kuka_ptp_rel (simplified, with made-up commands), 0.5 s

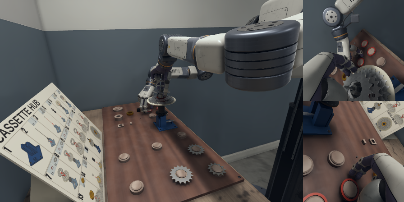R joints 42 24 -36 68 68 -69 -49, 630 -150 849, 0 1 -100, 42 91 1, 54, tips 15 12 124, 24 81 126, 7 82 126, -10 40 66, -22 39 60. L joints 75 35 -80 103 76 -54 -6, 534 12 1010, 11 -1 -99, -31 95 -4, 70, tips 15 -3 125, 24 -87 126, 6 -89 125, -11 -42 56, -22 -42 51. Torso joints 755. Base. Camera 488 693 1210, 13 -93 -34, -99 -13 -5

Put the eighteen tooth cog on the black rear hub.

R: GRIP(54.3)
L: PTP_REL {A1 -0.45, A2 0.01, A3 -0.48, A4 1.17, A5 -4.02, A6 0.64, A7 3.68}
L: GRIP(55.4)
